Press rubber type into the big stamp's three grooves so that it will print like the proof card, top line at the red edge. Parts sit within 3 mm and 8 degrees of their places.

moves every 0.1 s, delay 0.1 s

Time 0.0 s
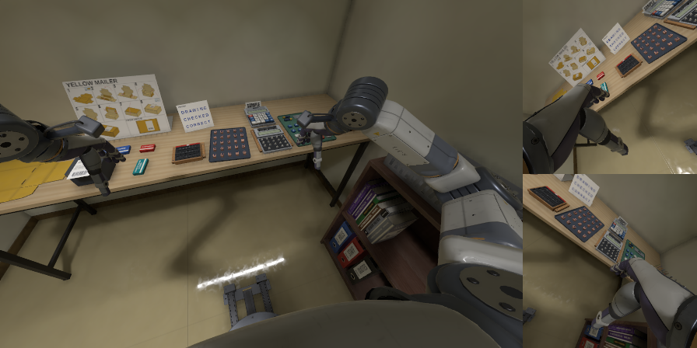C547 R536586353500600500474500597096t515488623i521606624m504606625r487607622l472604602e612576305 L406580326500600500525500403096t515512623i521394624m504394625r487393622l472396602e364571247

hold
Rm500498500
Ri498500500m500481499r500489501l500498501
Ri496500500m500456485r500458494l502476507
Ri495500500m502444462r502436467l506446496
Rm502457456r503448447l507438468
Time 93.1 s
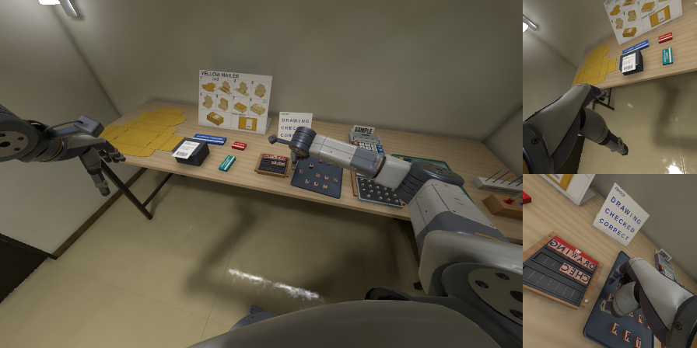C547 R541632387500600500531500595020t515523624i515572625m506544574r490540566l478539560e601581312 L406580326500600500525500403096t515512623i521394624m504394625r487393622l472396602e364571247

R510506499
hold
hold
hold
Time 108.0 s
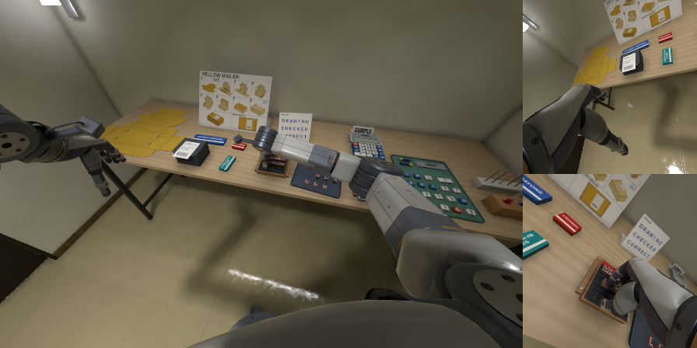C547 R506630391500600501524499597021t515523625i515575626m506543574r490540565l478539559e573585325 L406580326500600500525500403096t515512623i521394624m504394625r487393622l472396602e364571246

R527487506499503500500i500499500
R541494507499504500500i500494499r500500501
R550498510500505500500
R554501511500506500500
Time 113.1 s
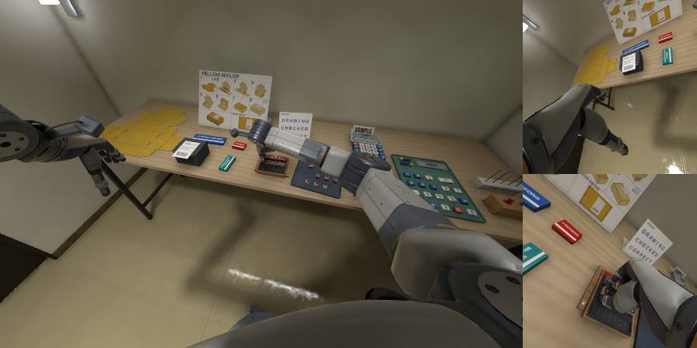C547 R502630398500600500525500597005t515532624i516559625m506545563r490542556l478541551e566583327 L406580326500600500525500403096t515512623i521394624m504394625r487393622l472396602e364571247

hold
R501504500
R502507499500501500500
R503508499
R501506500t503517495r500501500
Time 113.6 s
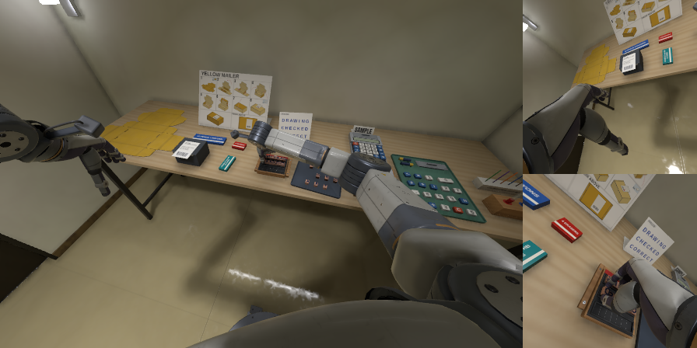C547 R503632398501600500526500597005t515532624i516559625m506545563r490542556l478541551e566584327 L406580326500600500525500403096t515512623i521394624m504394625r487393622l472396602e364571247

R500503500
hold
hold
R500500500t502512496i502488496
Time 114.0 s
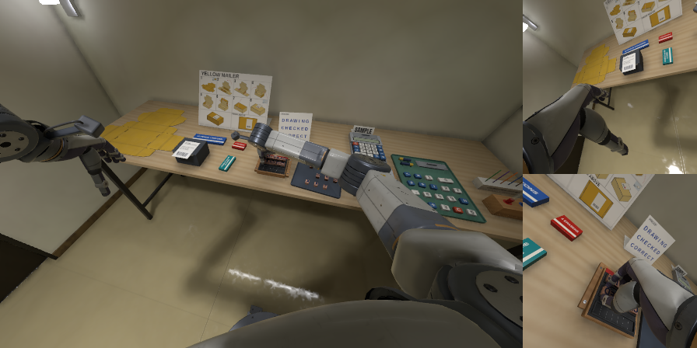C547 R503633398501600500526500597005t516532624i516559625m506545563r490543556l478541551e566585327 L406580326500600500525500403096t515512623i521394624m504394625r487393622l472396602e364571247

R500501500t500504499i500496499
Rt500499500i500501500
R500500500t500497500i500503500
R500498500t500495500i500505500
R500496500
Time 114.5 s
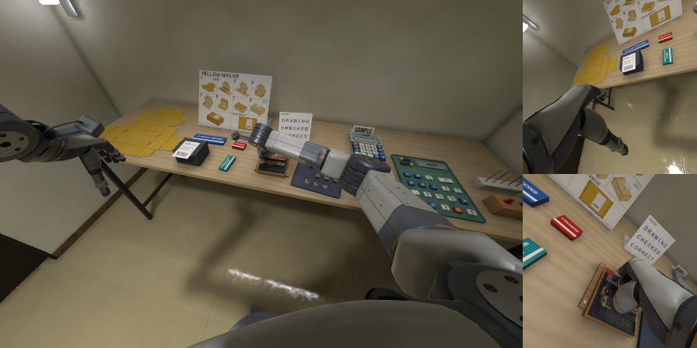C547 R503633398501600500526500597009t516529624i516561626m506545563r490543556l478541551e566585327 L406580326500600500525500403096t515512623i521394624m504394625r487393622l472396602e364571247

R500492500t500499500i499504500m500500502r500499502l500499501
R500489499
R498490490m500499504l500500503
R497495482m500500504r500500502l500499503
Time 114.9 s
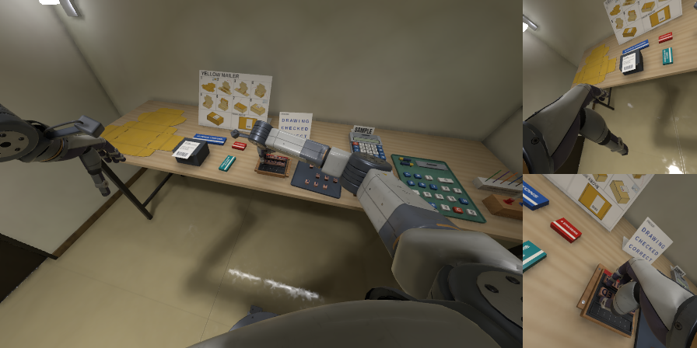C547 R503630398500600500526500596014t516527624i516566626m506545565r490542558l478541552e567583327 L406580326500600500525500403096t515512623i521394624m504394625r487393622l472396602e364571247

R497500484t499500500m500499507r500497504l501498504
R499505493r500499506l501499505
R500513498m500500502r500499505
R500518500m500500502e498510496
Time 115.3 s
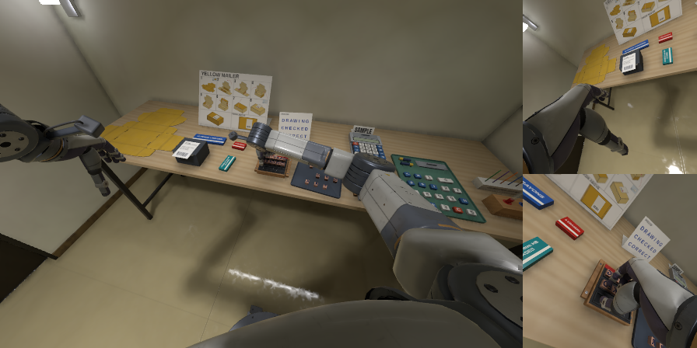C547 R502630393500600500526499597013t515527624i516566626m506544572r490540563l479539557e568584327 L406580326500600500525500403096t515512623i521394624m504394625r487393622l472396602e364571247

R499516499i499501500r500500502l500500502
Ri499503501
Rm500500502
R500515499
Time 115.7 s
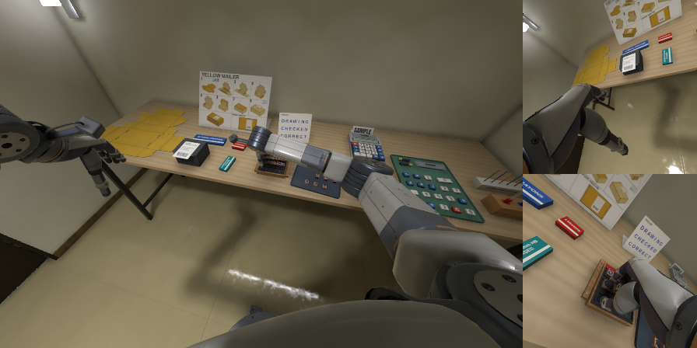C546 R502632394500600503527497596012t515527624i515565625m507544573r490540565l479539559e568586327 L406580326500600501525501403096t515512623i521394624m504394625r487393622l472396602e364572248

Ri500503501
hold
Ri500504501
Ri500504502
R500513499t500496500i500509502
R500501499i500510502
R502489500t500496500i500511501
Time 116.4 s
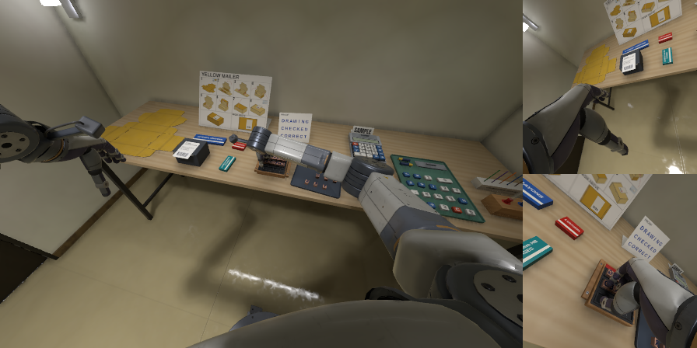C546 R502631393500600503526497596015t515525624i515566625m507544574r490540566l479539560e568586327 L406580326500600501525501403096t515512623i521394624m504394625r487393622l472396602e364572247

R512485505498501500500i500509501
R525487507499502501500i500499499
R539493509499504501500i500496499
R548498511500505500500i500495499
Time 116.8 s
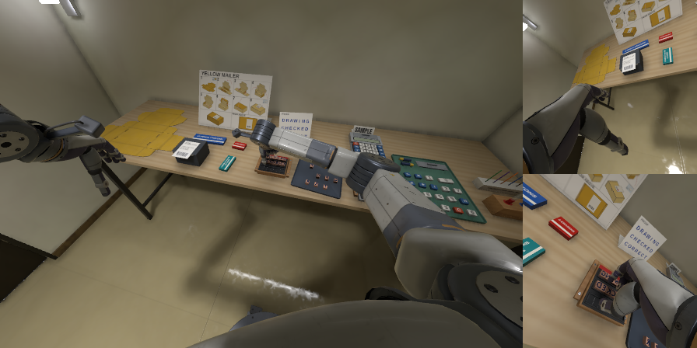C547 R509627394500600500528500596021t515523624i515575626m507544574r490540566l479539560e575582326 L406580326500600500525500403096t515512623i521394624m504394625r487393622l472396602e364571247

R551501513500505500500
R551501513500505500500e528499490
R551500513500505500500
R551500512500505500500
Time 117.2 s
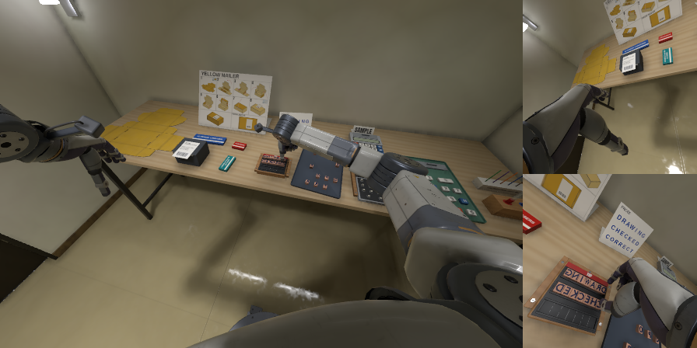C547 R530626399500600500535500594020t515522624i515571625m507544574r490540566l479539560e587581321 L406580326500600500525500403096t515512623i521394624m504394625r487393622l472396602e364571247

R551499513500505500500
R550500513500505500500
R551500513500505500500
R550501512500505500500
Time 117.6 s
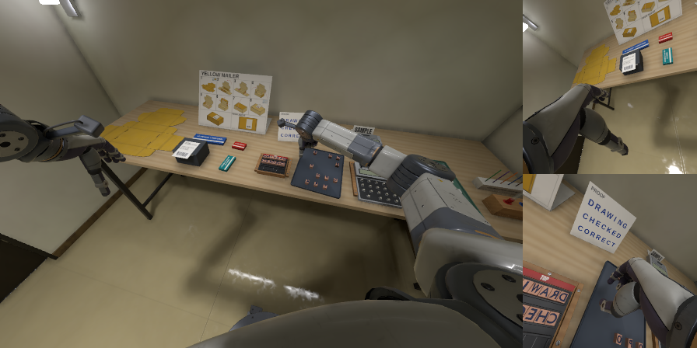C547 R552626404500600500542500591020t515522624i515571625m507544574r490540566l479539560e596578317 L406580326500600500525500403096t515512623i521394624m504394625r487393622l472396602e364571247

R551505512500505500500
R550511513500505499500
R548515512500505499500
R543516511500504500500
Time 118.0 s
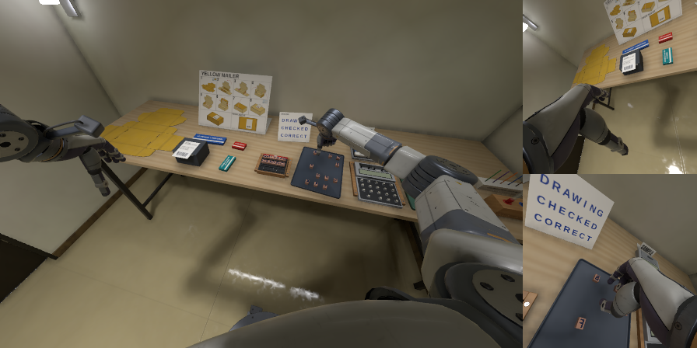C547 R573629410500600499548500587020t515522624i515571625m507544574r490540566l479539560e601577314 L406580326500600500525500403096t515512623i521394624m504394625r487393622l472396602e364571247

R532513508501503500500
R520510505501502500500
R509506502
hold
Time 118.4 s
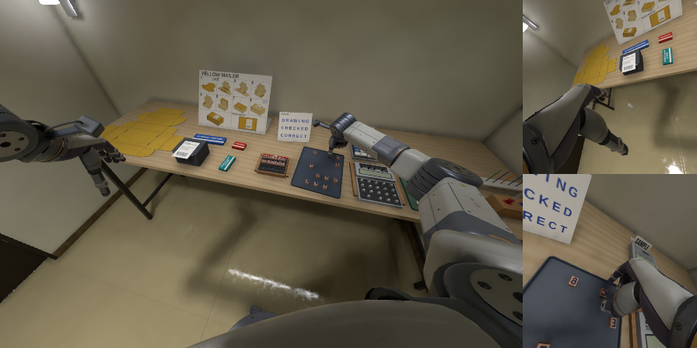C547 R585634413500600500552500585020t515522624i515571625m507544574r490540566l479539560e602578313 L406580326500600500525500403096t515512623i521394624m504394625r487393622l472396602e364571247

R500500500
hold
hold
hold
R500506499500497500500t500504500i500496500
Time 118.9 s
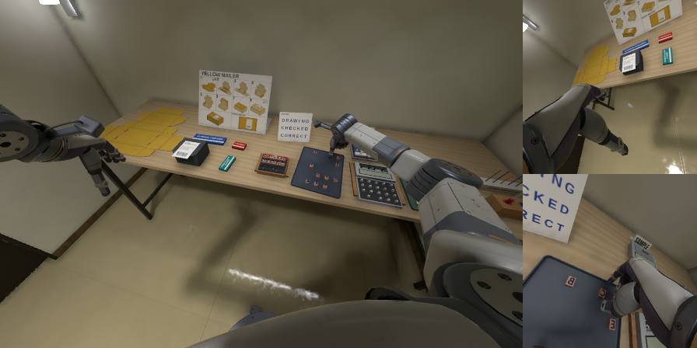C547 R585634413500600500552500585020t515522624i515571625m507544574r490540566l479539560e602578313 L406580326500600500525500403096t515512623i521394624m504394625r487393622l472396602e364571247

R500512499500495500500
R500513499t500504500i500496500
R500509500t500504500i500496500
R500505500t500504500i500496500
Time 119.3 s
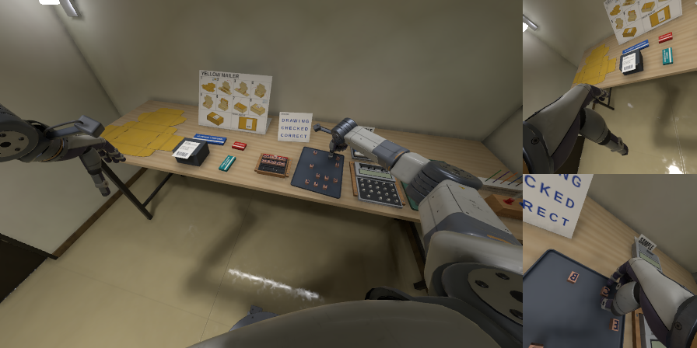C547 R585639412500600500548500588013t515527624i515567625m507544574r490540566l479539560e602579313 L406580326500600500525500403096t515512623i521394624m504394625r487393622l472396602e364571247

Rt500504500i500496500
R500500500500499500500t500504500i500496500
Rt500504500i500496500
Rt500504500i500495500
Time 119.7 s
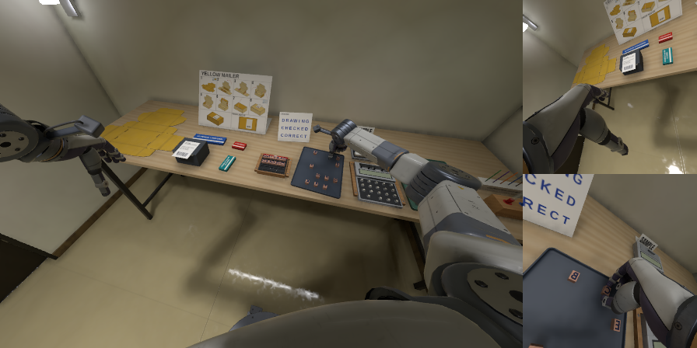C547 R585639412500600500547500588007t515531624i515563626m507544574r490540566l479539560e602580313 L406580326500600500525500403096t515512623i521394624m504394625r487393622l472396602e364571247

R500498500t500502499i500497499
R500490500t500508497i501492497m500500498r500500499l500500499
R498481499t501514495i502486495m500500497r500500497l501500497
R487474495500499500500t502517495i503485495
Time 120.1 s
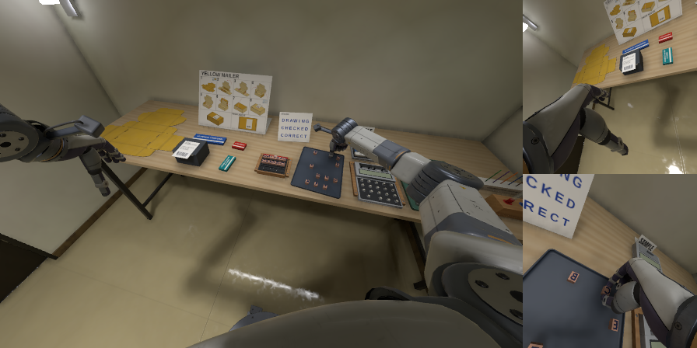C547 R585635412500600500547500588005t515533624i516561625m507544573r490540565l479539558e603578312 L406580326500600500525500403096t515512623i521394624m504394625r487393622l472396602e364571247

R474474489500497500500i503485495m500500497r500500497
R460479482500496500500m500500497r500500497l501500498
R453487478500495500500t502515495i502484494m500500497l500500498
R449494477499494500500m500500497r500500497l500500498
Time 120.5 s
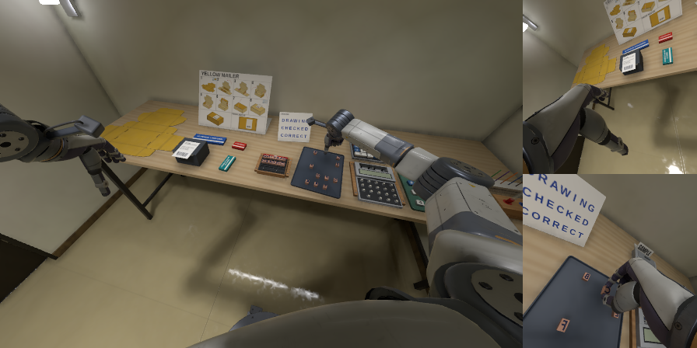C547 R570627406500600501543499590004t515534624i517561625m507544569r490540561l479539555e605576312 L406580326500600500525500403096t515512623i521394624m504394625r487393622l472396602e364571247

R448499477499494500500m500500497r500500497l500500498e491508504
R448501477499494500500
R447501476500494500500m500500497r500501498l500501498
R448500477500494500500
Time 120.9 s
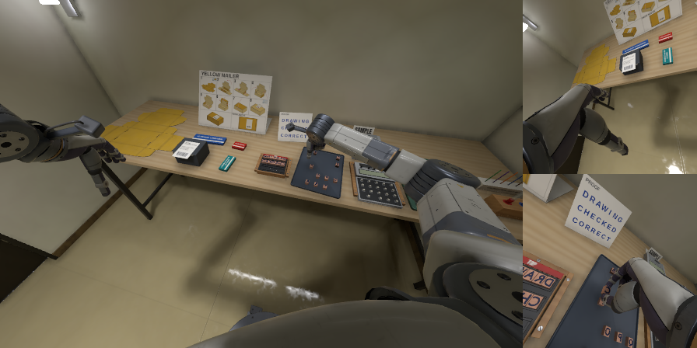C547 R548626396500600500535500594004t515533624i516561625m507544566r491540558l479540553e600579314 L406580326500600500525500403096t515512623i521394624m504394625r487393622l472396602e364571247

R448501477499494500500
R451504478499495500500m500501498r499501499l500501499
R457507480500496501500
R467509485500496501500
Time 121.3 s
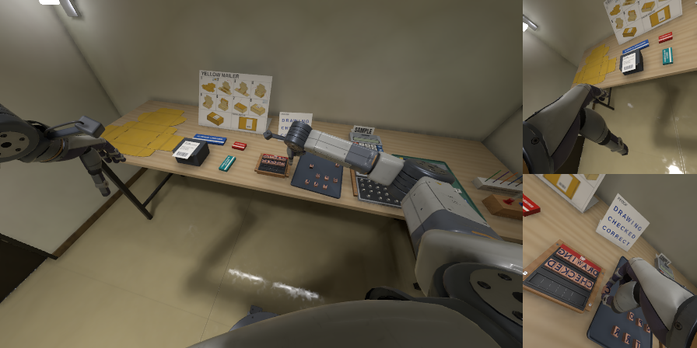C547 R526628386500600500527500596004t515533624i516561625m507545563r490542557l478541552e592582318 L406580326500600500525500403096t515512623i521394624m504394625r487393622l472396602e364571247

R479509491r500501499l500501499
R491506496499499500500
hold
hold
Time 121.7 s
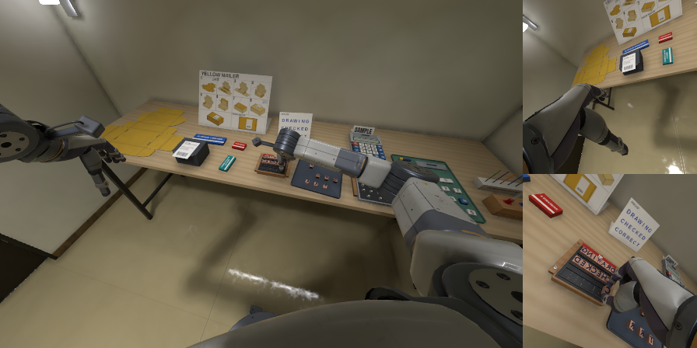C547 R522630384500600499525501597004t515533624i516561625m507545563r490542556l478542551e589584319 L406580326500600500525500403096t515512623i521394624m504394625r487393622l472396602e364571247

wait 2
R501504499500499500500
R501508498
R501508498
R500505500
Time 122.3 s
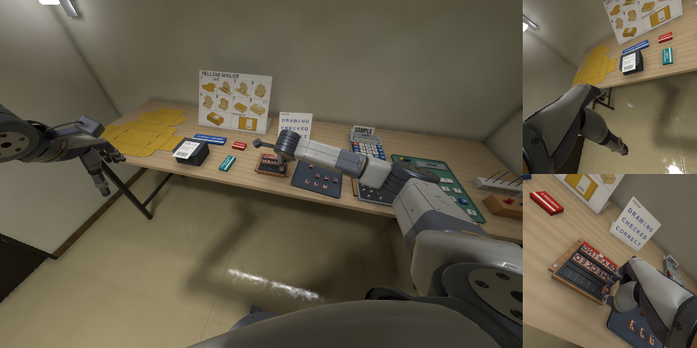C547 R523633384500600499524501597004t515533624i516561625m507545563r490542556l478542551e590585319 L406580326500600500525500403096t515512623i521394624m504394625r487393622l472396602e364571247

R500503500
hold
hold
hold
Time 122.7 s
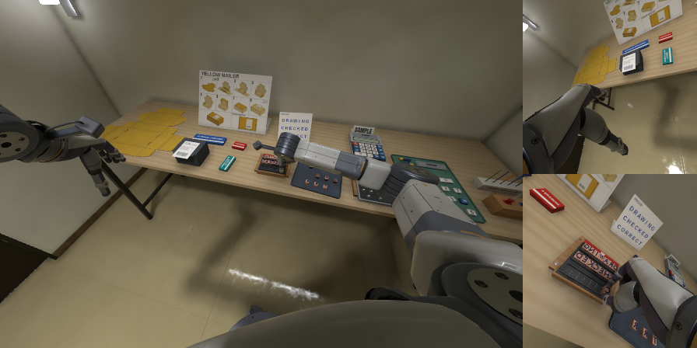C547 R523633384500600499524501597004t515533624i516561625m507545563r490542556l478542551e590585318 L406580326500600500525500403096t515512623i521394624m504394625r487393622l472396602e364571247

Rt501508498i501492498
R500501500t500501500i500499500
Rt500498500i500502500
R500500500t500496500i500504500
R500499500
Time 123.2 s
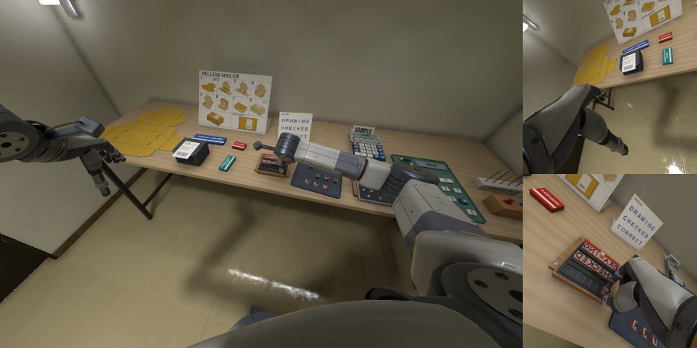C547 R523634384500600499524501597008t515531624i516563625m507545563r490542556l478542551e590585318 L406580326500600500525500403096t515512623i521394624m504394625r487393622l472396602e364571247

R500496500
R500492500t500498500m500499502r500499502l500499501
R499489499i500501500m500499505r500500503l501498502
R498490491m500500506r500499503l500499502
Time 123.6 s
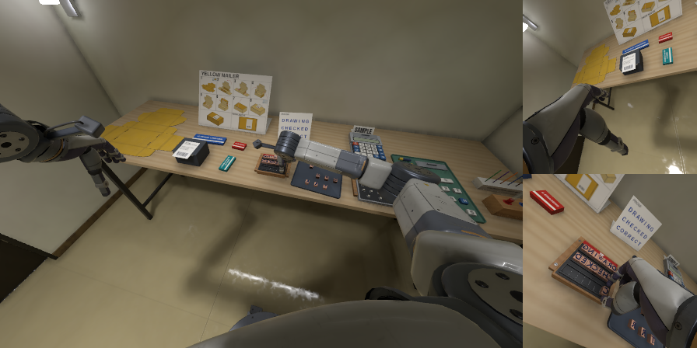C547 R522631384500600499524501597012t515528624i516566625m507544565r490542558l478541552e590584319 L406580326500600500525500403096t515512623i521394624m504394625r487393622l472396602e364571247

R498494483t500499500m500500503r500499507l501498505
R498500485i499501500m500498504l500500504
R499505493m499498504l500499503
R500513499m499500505r500500502l500500502
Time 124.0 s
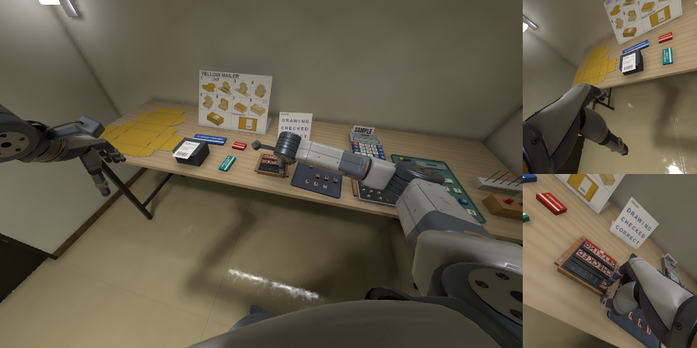C547 R522630378500600500524500597012t515528624i515567625m507543571r490540564l478540557e591584318 L406580326500600500525500403096t515512623i521394624m504394625r487393622l472396602e364571247

R500518500m500500502r500500502
R500516499m500501502l501500502
hold
Ri500502501
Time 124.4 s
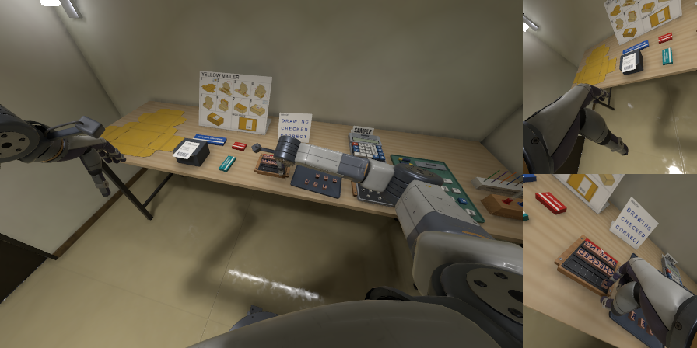C546 R522631380500600502525498597011t515528624i515565624m506543574r490540566l479539559e591585319 L406580326500600501525501403096t515512623i521394624m504394625r487393622l472396602e364571248

Ri500503501l500500501
hold
Ri500504502
Ri500505502
hold
R499513499t500495500i500510502
R499501499i500511502
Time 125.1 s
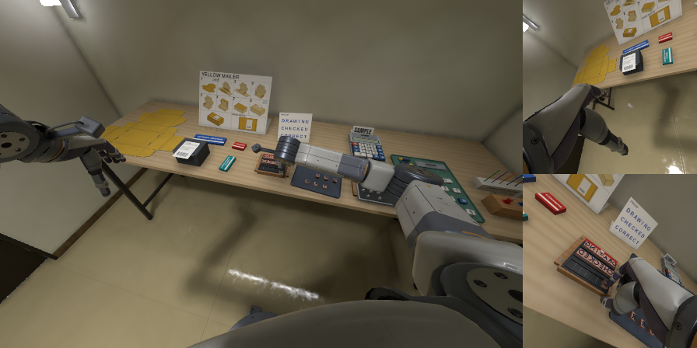C546 R522631380500600502525498597012t515527624i515565625m506544574r490540566l479539559e591585319 L406580326500600501525501403096t515512623i521394624m504394625r487393622l472396602e364571248

R502488499i500512502
R512485502499500500500i500510501e510494497
R525487501i500499499e519494491
R539495500500501500500i500495499
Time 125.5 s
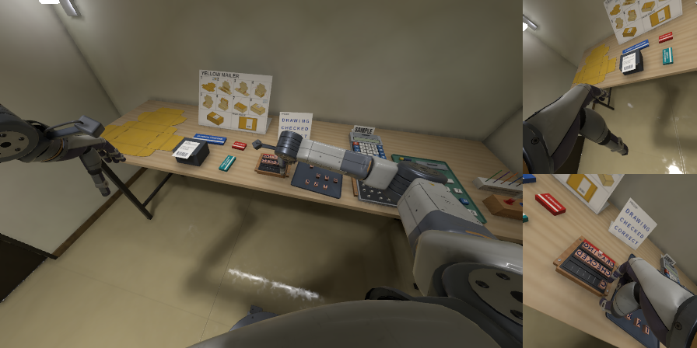C547 R525627378500600500525500597022t515523624i515577627m506544574r490540566l479539559e595583316 L406580326500600500525500403096t515512623i521394624m504394625r487393622l472396602e364571246

R548498502500502500500
R551506503
R550511502499501500500
R548514502499502500500
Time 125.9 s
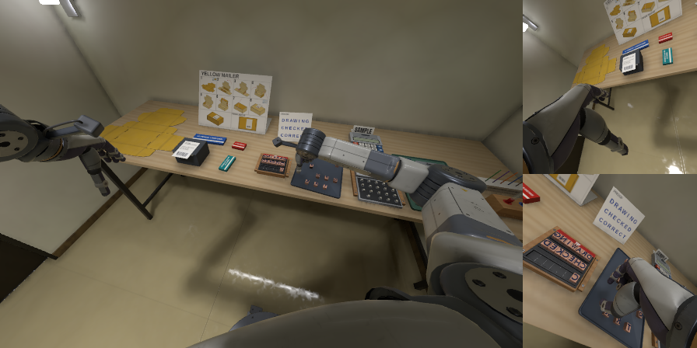C547 R544628379500600500526500596020t515522624i515572626m506544574r490540566l479539559e609578307 L406580326500600500525500403096t515512623i521394624m504394625r487393622l472396602e364571247

R543515502500502500500
R532514501
R520511501
R509506500
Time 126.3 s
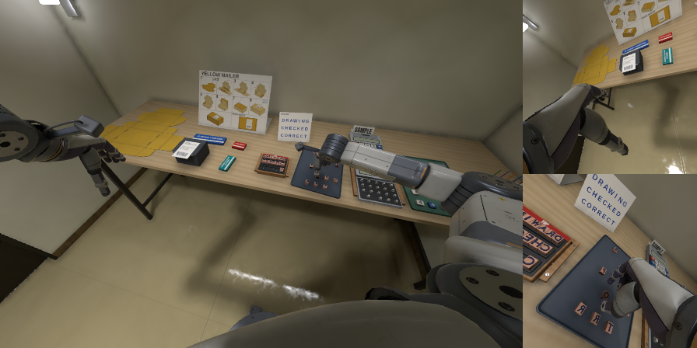C547 R560633380500600500528500596020t515522624i515572626m506544574r490540566l479539559e616576300 L406580326500600500525500403096t515512623i521394624m504394625r487393622l472396602e364571247

R503502500
hold
hold
hold
R500506500500505500500t501504501i500494500
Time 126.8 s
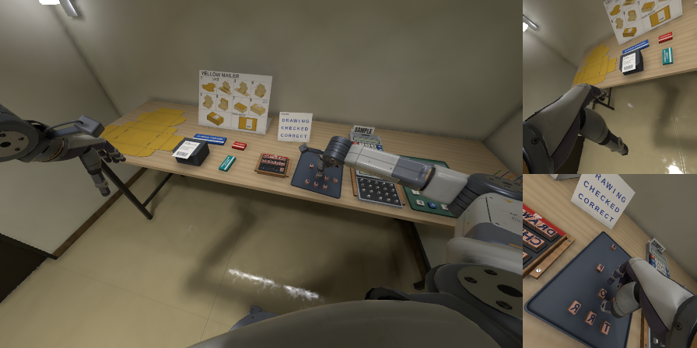C547 R562634380500600500528500596020t515522624i515572626m506544574r490540566l479539559e616576300 L406580326500600500525500403096t515512623i521394624m504394625r487393622l472396602e364571247

R501512499500510500500
R500513499t500504500i499494499
R500510499t500506500i500494500
Rt500506500i500494500
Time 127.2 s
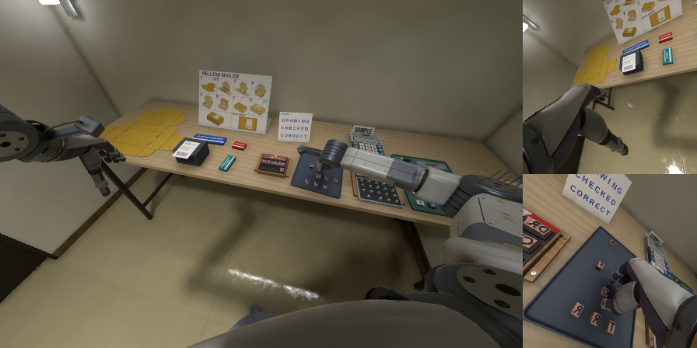C547 R562638379500600500537500593013t515526625i515566625m506544574r490540566l479539559e615578301 L406580326500600500525500403096t515512623i521394624m504394625r487393622l472396602e364571247

Rt500505500
Rt500505500i501493500
Rt500503499i501496499
Rt501509497i502490497m500500498r500500498l500500499
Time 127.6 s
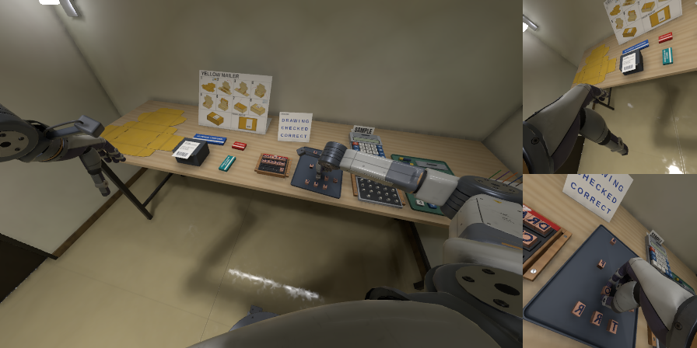C547 R562639379500600500537500593006t515531625i515561626m506544574r490540566l479539559e615579301 L406580326500600500525500403096t515512623i521394624m504394625r487393622l472396602e364571247

R500499500t501516495i502485494m500500497r500500497l501500497
R500491500t502518494i503483494
R498481501t502518494i503483494m500500497r500500497
R486474502t502518494m500500497r500500497l501500498
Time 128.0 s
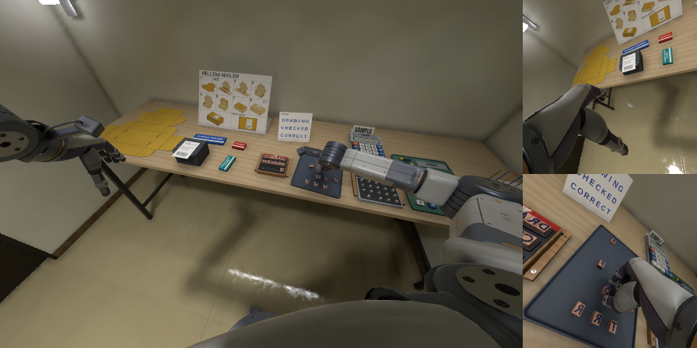C547 R562637379500600500537500593004t515532624i516559626m506544571r490540563l479539557e615577301 L406580326500600500525500403096t515512623i521394624m504394625r487393622l472396602e364571247

R472473503500498500500m500500497l500500498
R457479506500496500500m500500497r500500497l500500498
R448487507500496500500m500500497l500500498
R444495507500496500500m500500497r500500497l500501498
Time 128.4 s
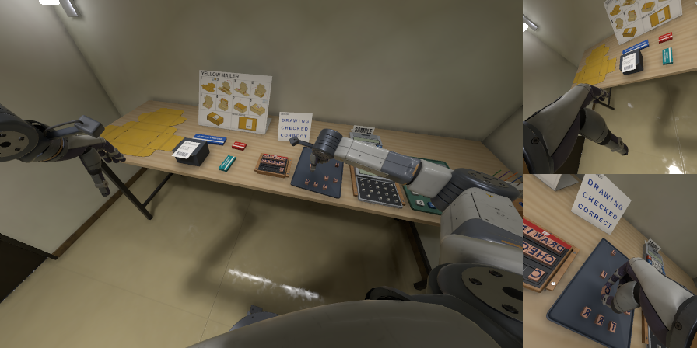C547 R549627381500600500533500594004t515533624i517560626m506544567r490540560l479540555e606579309 L406580326500600500525500403096t515512623i521394624m504394625r487393622l472396602e364571247

R445499507500496500500
R448503507500496500500m500500497r500501498l500501498
R452507506500496500500
R464510504500497500500
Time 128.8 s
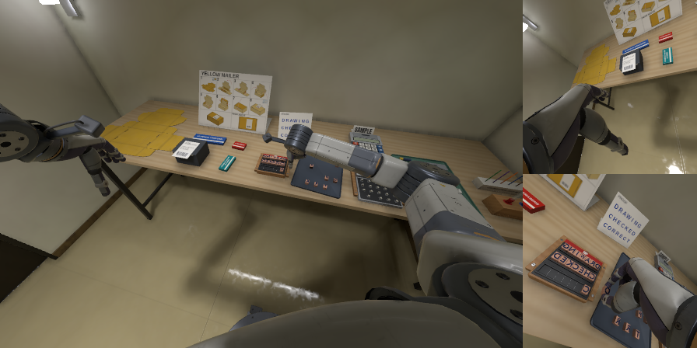C547 R524628385500600500527500596004t515533624i517560626m506544564r490541557l479541552e590583319 L406580326500600500525500403096t515512623i521394624m504394625r487393622l472396602e364571247

R478509502500498500500t503517494m500501499r499501499l500501499
R490505501
hold
Rt503517495r500501499
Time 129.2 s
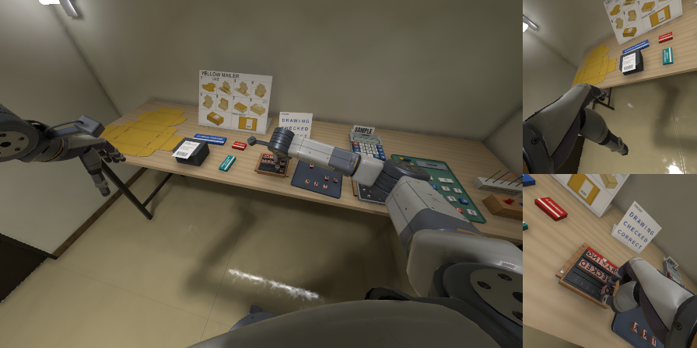C547 R518630385500600500526500597004t516533624i517560626m506545563r490542557l478542551e585585321 L406580326500600500525500403096t515512623i521394624m504394625r487393622l472396602e364571247

hold
hold
R502505499500502500500
R503509499500503500500
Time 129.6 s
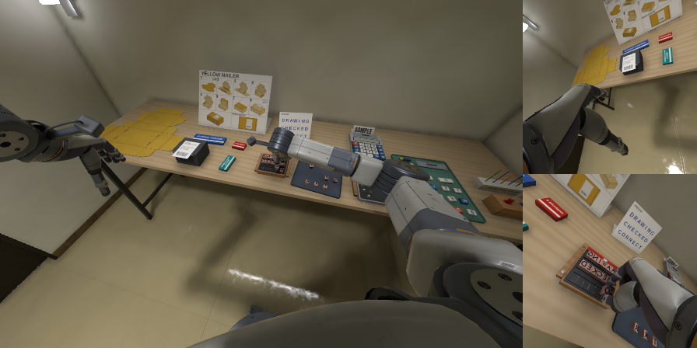C547 R518630385500600500526500597005t516533624i517560626m506545563r490542556l478542551e585585321 L406580326500600500525500403096t515512623i521394624m504394625r487393622l472396602e364571247

R503509499
R501506500500501500500
hold
hold
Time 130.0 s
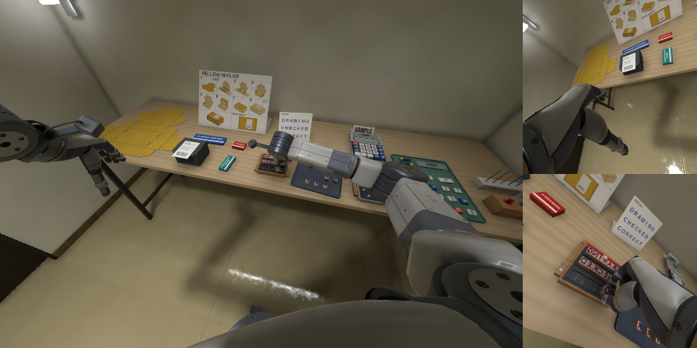C547 R519633385500600500528500596005t516533624i517560626m506545563r490542556l478542551e585586320 L406580326500600500525500403096t515512623i521394624m504394625r487393622l472396602e364571247

R500500500
hold
Rt502513496i501487495
Rt501504499i500495499
R500501500t500499500i500501500
Rt500497500i500503500
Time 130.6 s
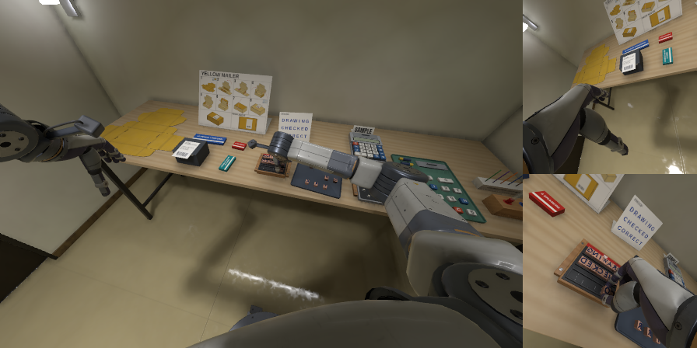C547 R519633385500600500528500596006t516532625i516561626m506545563r490542556l478542551e585586320 L406580326500600500525500403096t515512623i521394624m504394625r487393622l472396602e364571247

Rt500495500i500505500
R500499500t499494500i499507500m500499505r500500503l501498502
R500496500t499497500i498506500m500499506r500499504l500498505
R500492500i498506500m500500506r500498507l500499504
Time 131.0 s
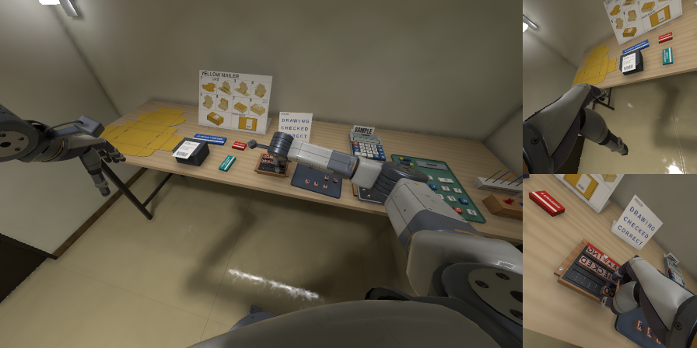C547 R519633385500600500528500596013t516526625i516564626m506544565r490542557l479541552e585586320 L406580326500600500525500403096t515512623i521394624m504394625r487393622l472396602e364571247

R500489499m500500504r500500504l500499503
R498490491t500501500m500501504r500500504
R497494483i500499500m500500502r500500502l500500502
R497499485i500497500m500500502r500500502l501500502
